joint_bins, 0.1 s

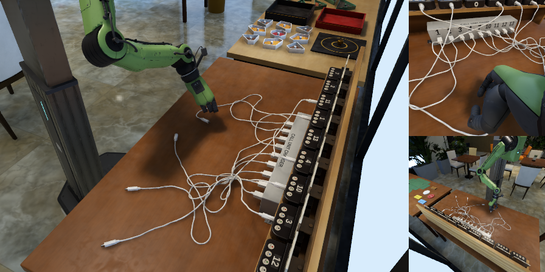R joints -30 37 103 -65 137, 292 -433 853, 46 11 -88, -26 -93 -25, 10, tips 17 29 106, 18 65 108, 6 44 74, -10 40 66. Torso joints 872. Base. Camera -367 -1137 1536, 50 57 -65, 75 -66 1

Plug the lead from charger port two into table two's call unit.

133 124 127 114 134 27 128 128 128 128 128 128 128 128 128 128 128 128 128 128 128 128
